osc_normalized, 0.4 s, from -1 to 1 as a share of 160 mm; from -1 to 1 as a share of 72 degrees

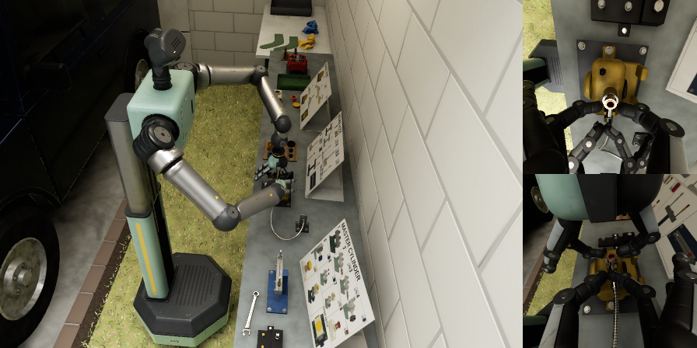R 493 127 114, 0 84 -54, 100 0 0, 0, tips 0 -12 144, 23 91 138, 0 3 145, -23 91 138. L 496 174 105, 1 0 -100, 100 0 1, 19, tips 0 19 129, 23 -101 130, 0 -17 131, -23 -100 131. Base. Camera 491 -1292 1398, -4 76 -65, 100 7 3

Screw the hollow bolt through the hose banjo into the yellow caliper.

[0.000, 0.000, 0.000, 0.000, 0.000, 0.000, 1.00, 0.000, 0.000, 0.000, 0.000, 0.000, 0.000, 0.000, 0.000, 0.000, 0.000, 0.000, 0.000, 0.004, 0.085, 0.124, 0.000, 0.000, 0.000, 0.70, 0.000, 0.000, 0.000, 0.000, -0.006, -0.007, 0.000, 0.000, 0.000, 0.000, 0.000, 0.000, 0.000, 0.000, 0.000]
